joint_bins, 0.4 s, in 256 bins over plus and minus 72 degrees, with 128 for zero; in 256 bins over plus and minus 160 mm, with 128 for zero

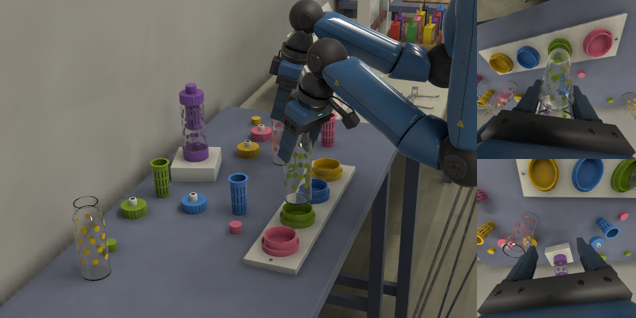R joints -12 9 106 0 -100 0, 526 -123 187, 26 5 -96, -20 98 0, 77. L joints -23 -7 123 0 -95 0, 422 69 182, 32 -13 -94, 39 92 0, 57. Torso joints 768. Base. Camera 2 1284 793, 37 -82 -44, -92 -39 -4

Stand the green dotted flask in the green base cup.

147 130 127 129 134 128 208 128 128 128 128 129 128 128 128 128 128 128
